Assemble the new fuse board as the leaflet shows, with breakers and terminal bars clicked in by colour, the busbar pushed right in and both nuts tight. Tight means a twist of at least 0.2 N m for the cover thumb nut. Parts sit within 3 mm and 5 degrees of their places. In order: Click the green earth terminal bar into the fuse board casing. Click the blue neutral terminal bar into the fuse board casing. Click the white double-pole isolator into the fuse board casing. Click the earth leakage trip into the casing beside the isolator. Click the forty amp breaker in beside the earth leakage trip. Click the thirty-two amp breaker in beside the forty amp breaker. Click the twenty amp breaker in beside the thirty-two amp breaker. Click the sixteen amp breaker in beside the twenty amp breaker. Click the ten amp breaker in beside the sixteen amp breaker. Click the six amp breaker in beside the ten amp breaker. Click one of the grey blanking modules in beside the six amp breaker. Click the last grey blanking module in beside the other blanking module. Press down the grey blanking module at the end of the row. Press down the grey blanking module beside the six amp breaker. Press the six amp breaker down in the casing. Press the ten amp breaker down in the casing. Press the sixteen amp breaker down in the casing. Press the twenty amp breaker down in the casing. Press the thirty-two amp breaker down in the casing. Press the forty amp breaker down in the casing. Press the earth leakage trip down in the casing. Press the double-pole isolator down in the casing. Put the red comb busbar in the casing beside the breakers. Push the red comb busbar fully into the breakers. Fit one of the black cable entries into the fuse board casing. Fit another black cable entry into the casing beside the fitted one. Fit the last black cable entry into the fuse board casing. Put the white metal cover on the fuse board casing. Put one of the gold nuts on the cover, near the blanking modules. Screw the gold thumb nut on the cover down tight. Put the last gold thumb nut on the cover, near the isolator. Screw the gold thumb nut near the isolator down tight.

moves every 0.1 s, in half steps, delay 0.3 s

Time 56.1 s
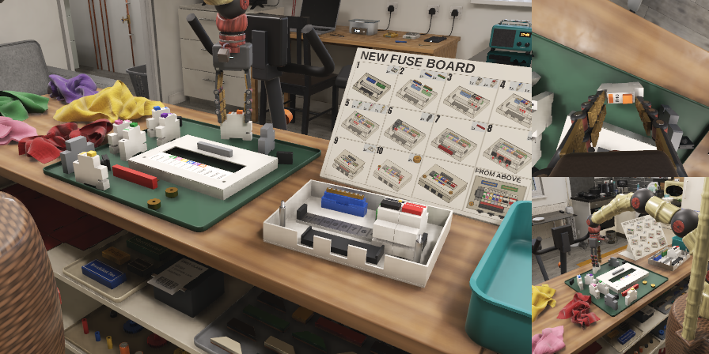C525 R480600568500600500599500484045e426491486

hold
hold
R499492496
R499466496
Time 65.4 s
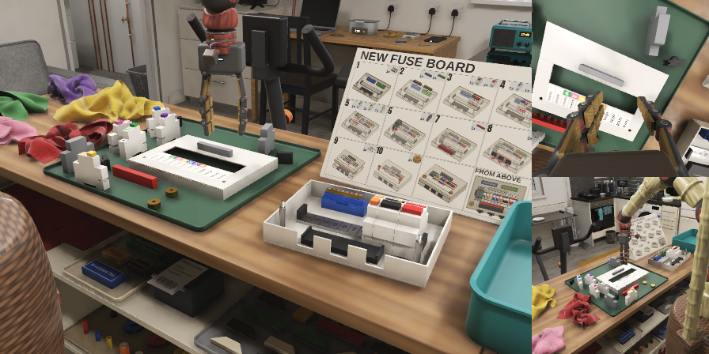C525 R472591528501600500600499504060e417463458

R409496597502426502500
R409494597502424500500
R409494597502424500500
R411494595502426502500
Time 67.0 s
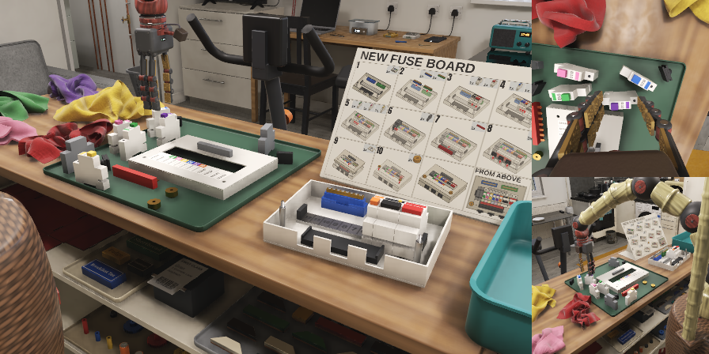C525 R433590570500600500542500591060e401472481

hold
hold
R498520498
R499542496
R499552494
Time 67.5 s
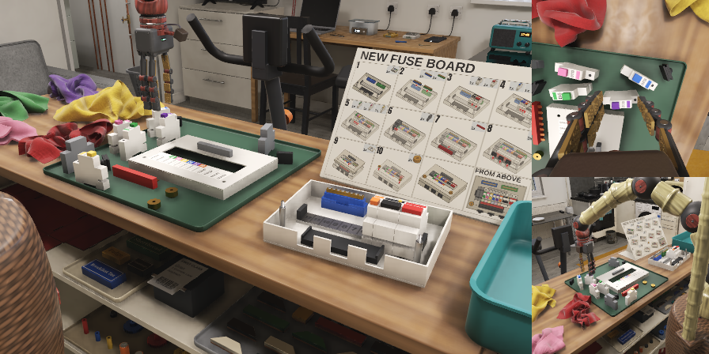C525 R433590569500600500542500591060e401472481

R501538496500500500470
R501518496
hold
hold
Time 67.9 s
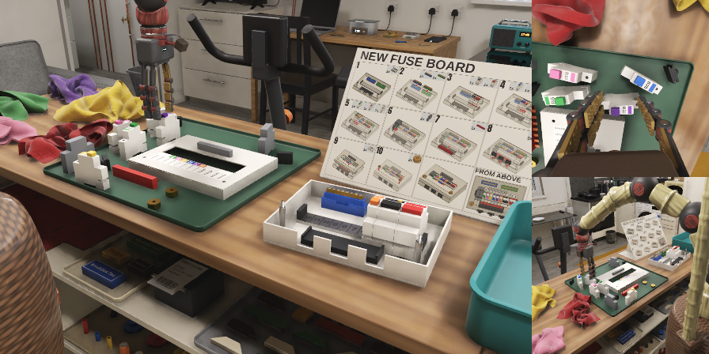C525 R433598569500600500542500591060e402476484

hold
hold
hold
hold
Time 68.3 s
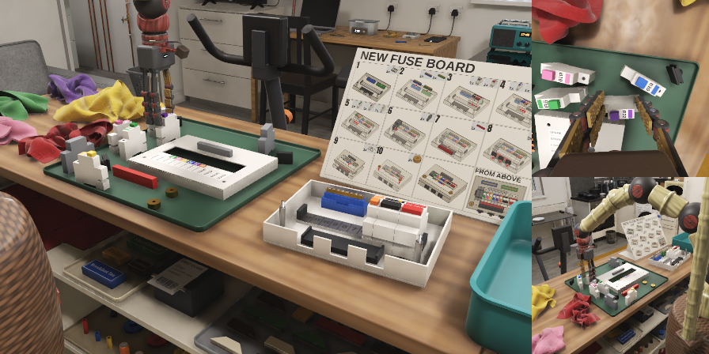C525 R433600569500600500542500591045e402476484

hold
hold
R501492496
R509466488
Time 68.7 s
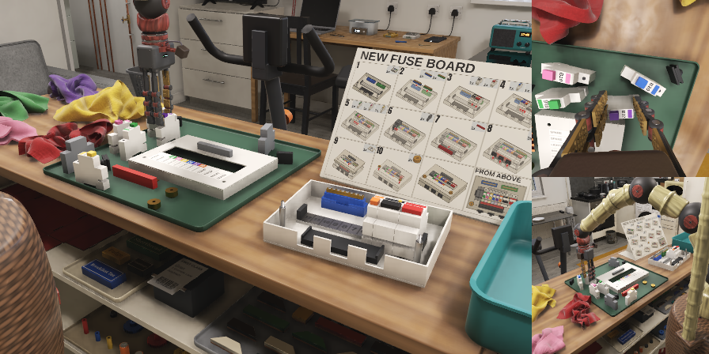C525 R433600569500600500542500591044e402476484

R520436474
R547424443
R572438414
R591464395500502502500
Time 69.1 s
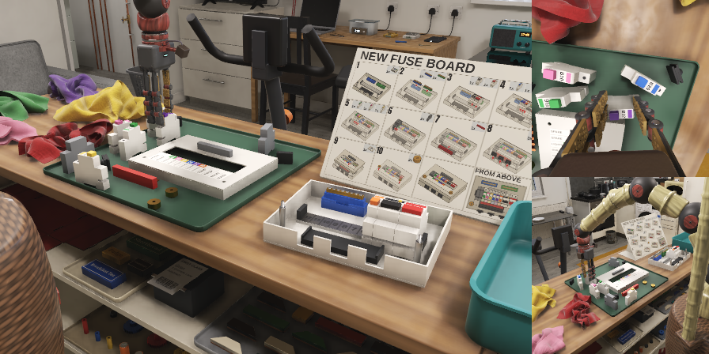C525 R435597568500600500542500591044e402472481

R596482392
R596492392498502500500
R596492392498502498500
R594490390
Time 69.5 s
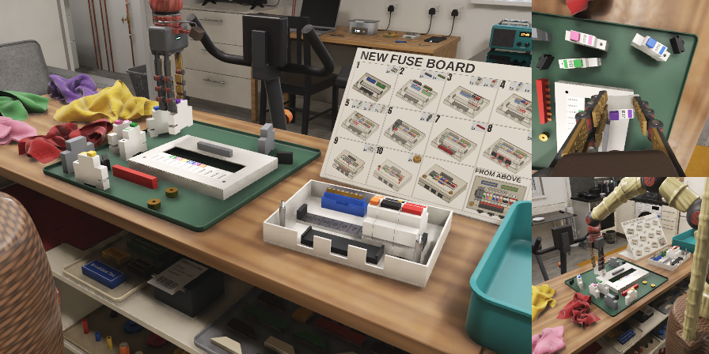C525 R450586551500600501543500590044e408464468

R594490388498502498500
R596490390
R596492390498502500500
R596492390
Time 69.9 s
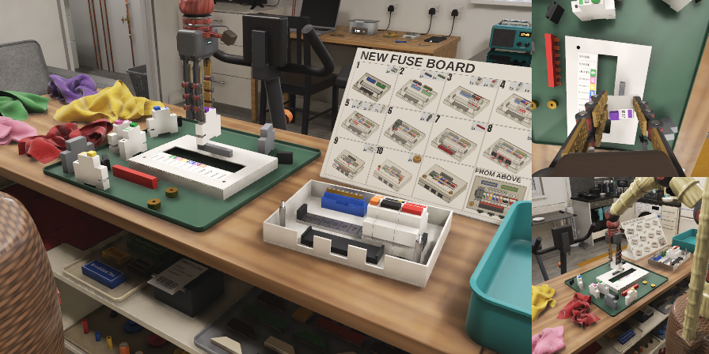C525 R469585529500600501543499590044e415460457

R596492390498502500500
R596492390498502498500
R596492390
R596492390500502498500
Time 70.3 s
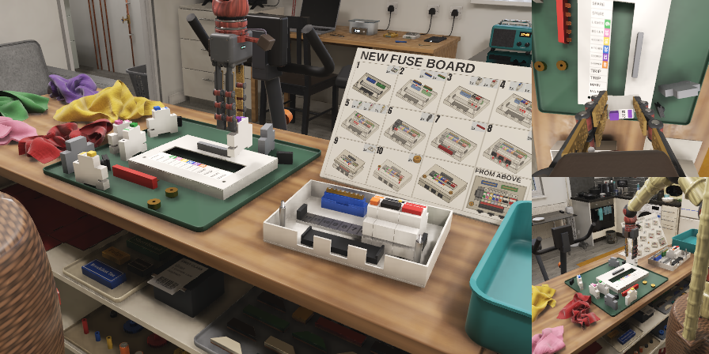C525 R489584508500600501544500590044e422459447

R596490390
R596492390498502498500
R596492390498502498500
R596494390
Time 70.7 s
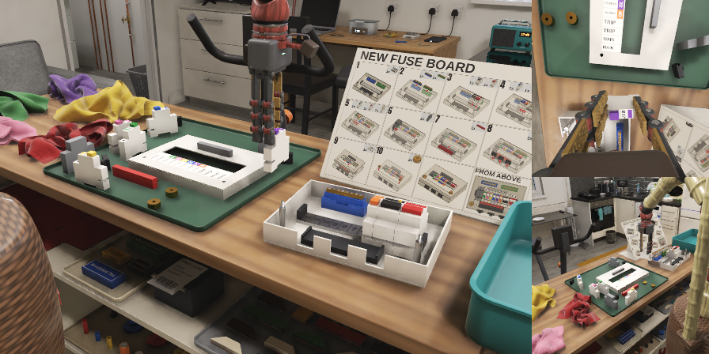C525 R509583486500600501546499589044e431461438

R596498392498502500500
R587520403498502498500
R573540418498502498500
R542552450
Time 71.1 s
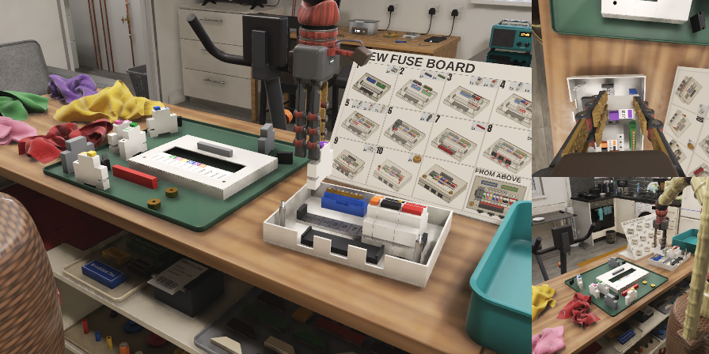C525 R528582464500600501547499588044e442465430

R515544481
R498524502
R493506503
hold
